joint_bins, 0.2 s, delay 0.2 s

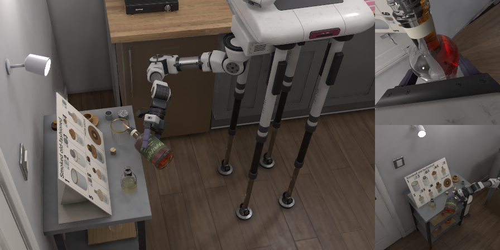R joints 33 73 -74 120 -118 59 126, 710 337 103, 38 75 -54, -45 -36 -82, 87. Torso joints 560. Base. Camera 941 1514 1488, -21 -66 -72, -96 27 4

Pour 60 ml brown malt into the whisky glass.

129 122 135 126 138 122 129 178 128 128 128 128
